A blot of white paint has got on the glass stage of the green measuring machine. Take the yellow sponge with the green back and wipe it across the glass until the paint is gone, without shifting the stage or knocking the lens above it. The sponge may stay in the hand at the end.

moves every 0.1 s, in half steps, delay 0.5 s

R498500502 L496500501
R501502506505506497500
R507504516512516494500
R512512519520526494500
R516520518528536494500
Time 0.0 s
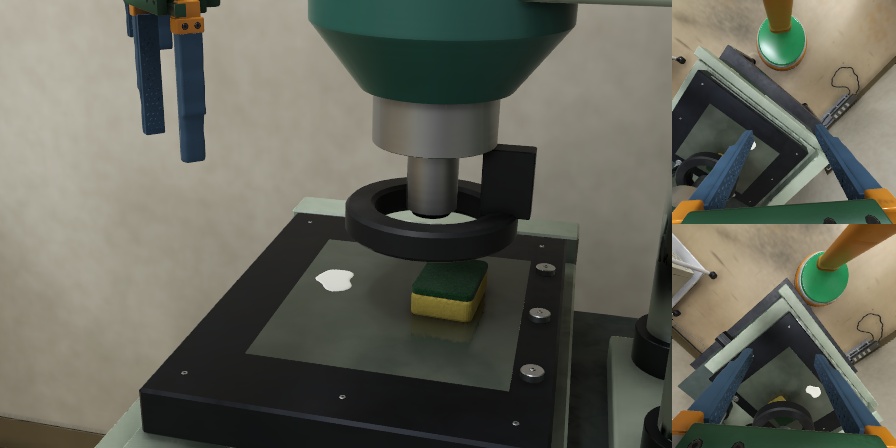C522 R470552425501600500451501587080e444503382 L452544493499600500451499587080e412493524

R516524520531542497500e526634492 L498500500
R516526518532542503500e528642514
R516530512531544507500e503614515
R514530509530546511500e479576503
R513530507530546513500e464554494
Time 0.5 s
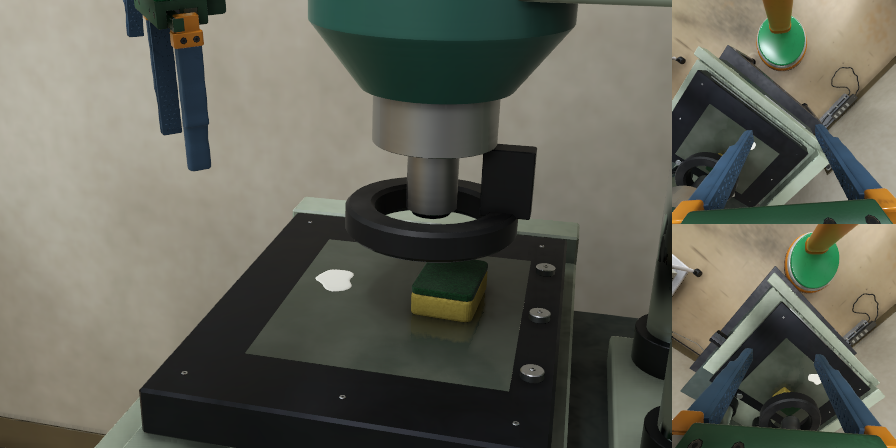C522 R472554428505599511465492593080e444508380 L452544493499600500451499587080e412493524

R513530505529544515500e461540491
R515530505529542517500e458530488
R518530504531542519500e461528493
R520530504530542521500
R521530507530542521500
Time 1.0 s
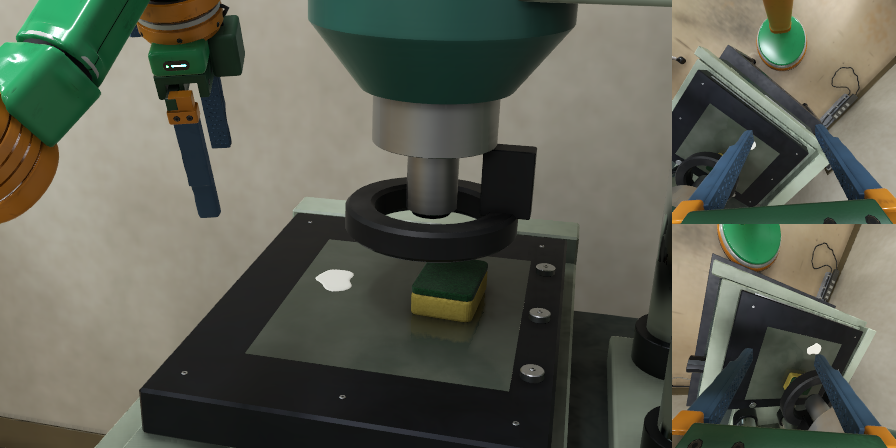C522 R477562431510592539508461592080e446539381 L452544493499600500451499587080e412493524

R521528507528540521500
R521530505530540523500
R523532507532540523500
R527530508530538523500
R529530509530538523500
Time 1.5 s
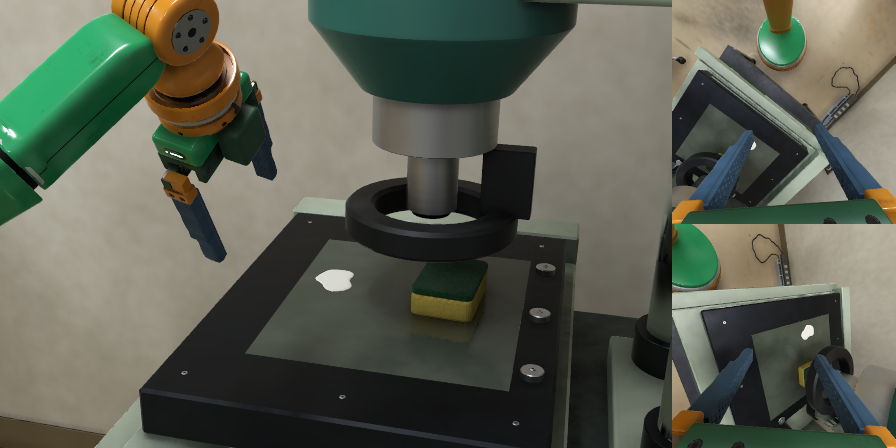C522 R483572432514579560550442565080e435550380 L452544493499600500451499587080e412493524

R531532509532538523500
R534530512532538523500
R536530512532538523500
R540530515534538524500
R545532518534538522500
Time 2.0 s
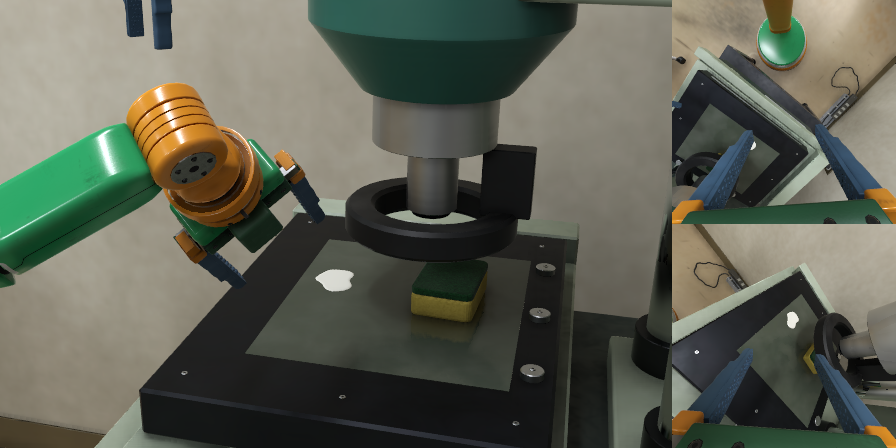C522 R490581434524563574580444522080e429560384 L452544493499600500451499587080e412493524

R550532524532538522500
R554530526534540522500
R559528532533540520500e513524560
R562528536531538517500
R552522534524530513500
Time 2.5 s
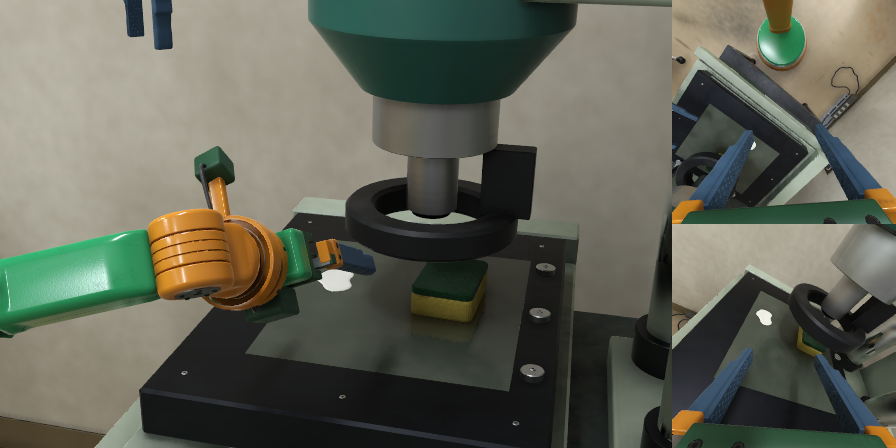C522 R500591437539545580590465476080e426568392 L452544493499600500451499587080e412493524

R536512524514520509500
R519504515507512504500
hold
hold
hold
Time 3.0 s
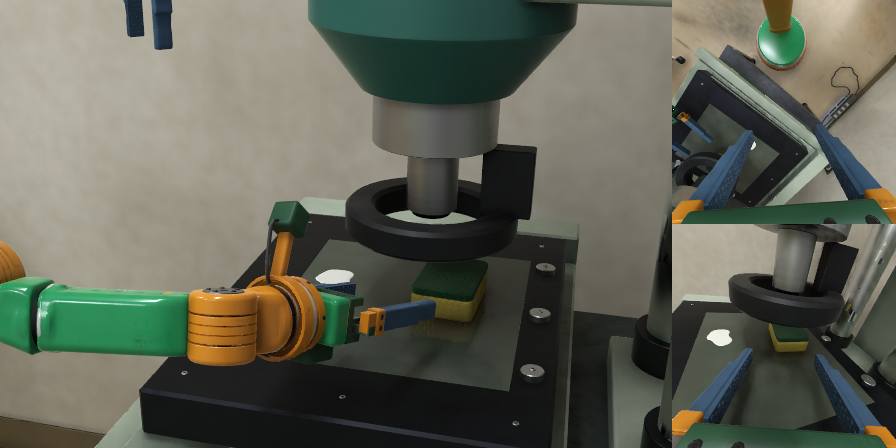C522 R516600445560530574579495439080e430574407 L452544493499600500451499587080e412493524

hold
hold
hold
R498496502
hold
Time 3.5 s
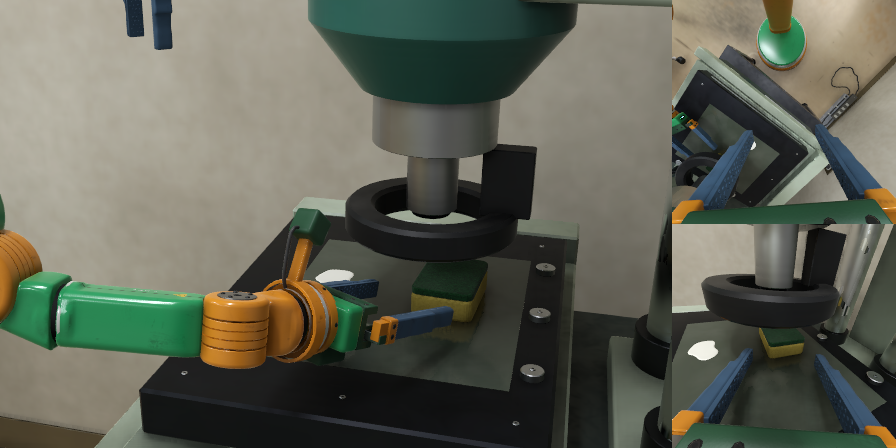C522 R519602448564528571574500433080e431575412 L452544493499600500451499587080e412493524

hold
hold
R503504507498500502500
R511512517
R524520528497500503500
